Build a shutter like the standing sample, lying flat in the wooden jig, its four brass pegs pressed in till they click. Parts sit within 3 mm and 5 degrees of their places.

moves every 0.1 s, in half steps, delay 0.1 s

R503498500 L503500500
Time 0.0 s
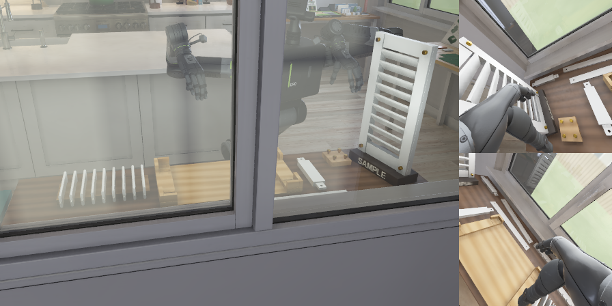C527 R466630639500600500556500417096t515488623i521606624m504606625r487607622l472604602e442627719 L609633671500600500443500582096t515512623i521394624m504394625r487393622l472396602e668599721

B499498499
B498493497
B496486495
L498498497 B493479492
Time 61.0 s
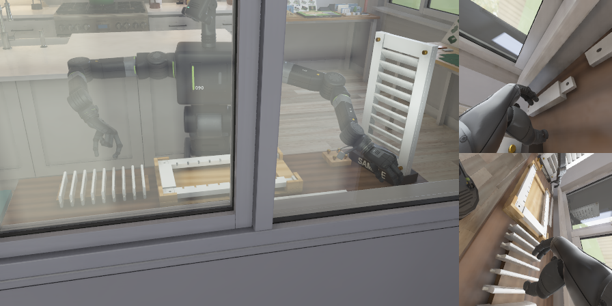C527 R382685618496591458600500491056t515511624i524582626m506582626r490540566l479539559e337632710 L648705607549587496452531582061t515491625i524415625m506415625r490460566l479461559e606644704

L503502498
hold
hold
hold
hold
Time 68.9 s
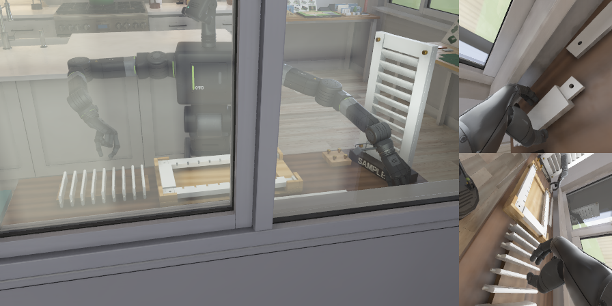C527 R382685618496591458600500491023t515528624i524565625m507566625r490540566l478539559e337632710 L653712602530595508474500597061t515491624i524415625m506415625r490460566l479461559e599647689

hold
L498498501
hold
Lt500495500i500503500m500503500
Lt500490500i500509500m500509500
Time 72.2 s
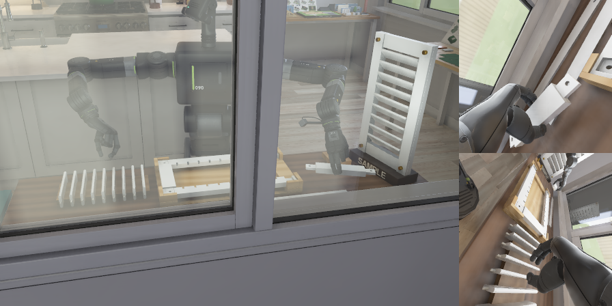C527 R382685618496591458600500491023t515528624i524565625m507566625r490540566l478539559e337632710 L595692610528596492515504599043t516481624i523423625m506423625r490457556l478458551e609636711

L446500538498538504500
L447500537497538502500t503459484i499522495
L447502537497538502500
L449500536497538502500
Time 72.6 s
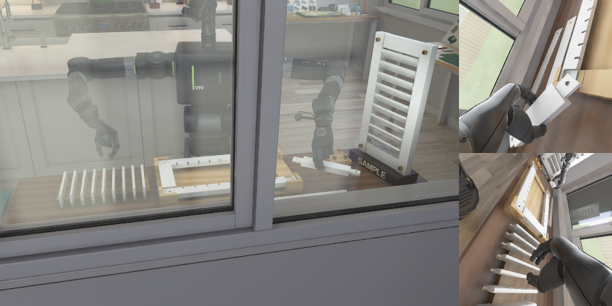C527 R382685618496591458600500491023t515528624i524565625m507566625r490540566l478539559e337632710 L584692619523596483542506591043t515481624i523423625m506423625r490457556l478458551e611633719

L449500536495538504500
L449500536495538504500
L449500538497538502500
L447500537497538502500
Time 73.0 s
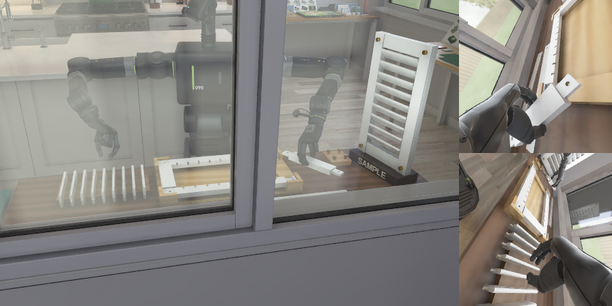C527 R382685618496591458600500491023t515528624i524566625m507566625r490540566l478539559e337632710 L572692626515595474565510575043t515481624i524423625m506423625r490457556l478458551e611631725

L449500536498538504500
L449500536498538504500
L448500534497538502500
L449500536497538502500
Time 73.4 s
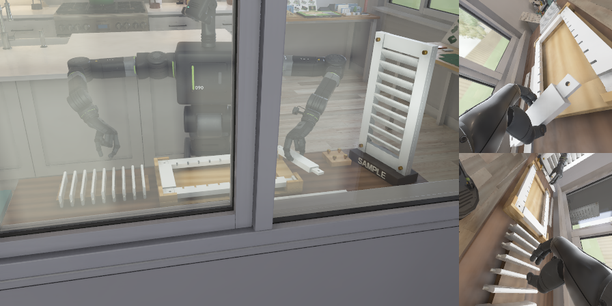C527 R382685618496591458600500491023t515528624i524565625m507566625r490540566l478539559e337632710 L561693634505595469583513554043t515481624i524423625m506423625r490457556l478458551e611630727

L449502536497536502500
L452504533497536502500
L457510529498532501500
L471520518498522501500
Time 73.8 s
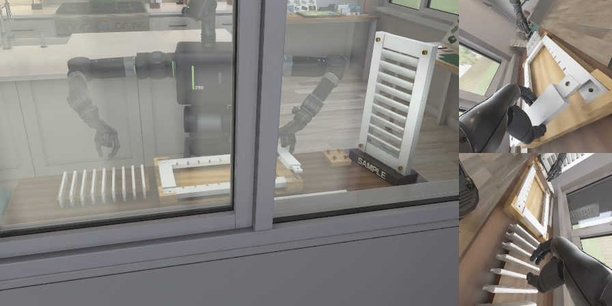C527 R382685619496591458600500491023t515528624i524565625m507566625r490540566l478539559e337632710 L550693641495594467594515530043t515481624i524423625m506423625r490457556l478458551e611630727

L486528508
L497520502500502500500
hold
hold
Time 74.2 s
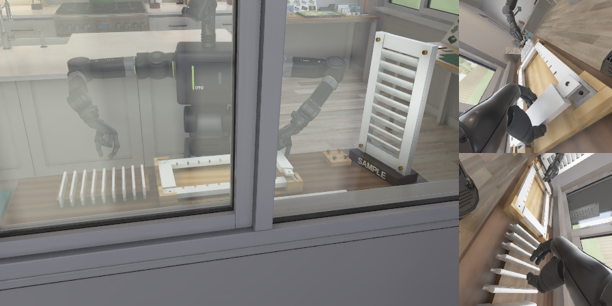C527 R382685618496591458600500491023t515528624i524565625m507566625r490540566l478539559e337632710 L547698643493594467596516523043t515481624i524423625m506423625r490457556l478458551e611632725

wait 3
L502498499
hold
L502498499
hold
hold
L501508502500502500500
L501518502
